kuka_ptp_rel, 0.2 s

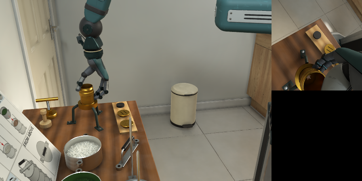R joints -15 66 91 24 152, 575 141 976, 44 41 -80, -59 -54 -60, 58, tips 7 10 123, 25 82 125, 7 84 125. Torso joints 935. Base. Camera 61 868 1371, 37 -83 -41, -92 -39 -3

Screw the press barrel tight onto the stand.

PTP_REL {A1 -0.43, A2 -0.03, A3 0.15, A4 -0.28, A5 6.59}
GRIP(42.4)
SET_thumb({thumb_x 2.1, thumb_y 0.6, thumb_z 0.1})
SET_base({forward -0.2, left 0.0, turn_left 0.05})
